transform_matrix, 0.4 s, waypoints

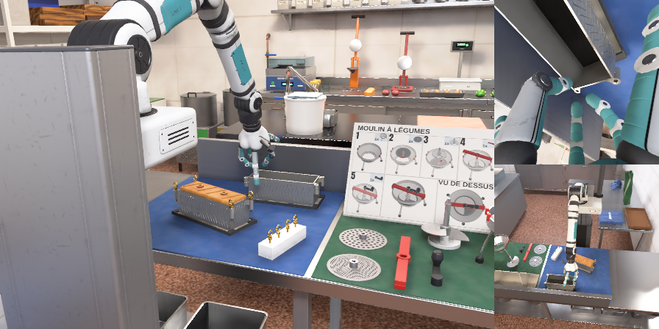R 765 1 124, 42 5 -91, -2 100 4, 30, tips 0 -24 147, 112 -36 130, 14 19 147, -14 19 147, -112 -37 129. Base. Camera -588 -529 552, 88 37 -29, 38 -92 -2
matrix: -0.909 -0.020 0.417 0.765 0.001 0.999 0.049 0.001 -0.418 0.045 -0.907 0.124; gripper: 0.030; thumb: 0.000 -0.024 0.147; index: 0.112 -0.036 0.130; middle: 0.014 0.019 0.147; ring: -0.014 0.019 0.147; little: -0.112 -0.037 0.129
base: 0.000 0.000 0.000

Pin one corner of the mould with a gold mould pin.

matrix: -0.907 0.084 0.412 0.643 0.060 0.996 -0.070 -0.082 -0.416 -0.038 -0.908 0.133; thumb: 0.000 -0.023 0.147; middle: 0.013 0.019 0.147; ring: -0.013 0.019 0.147; little: -0.112 -0.036 0.129
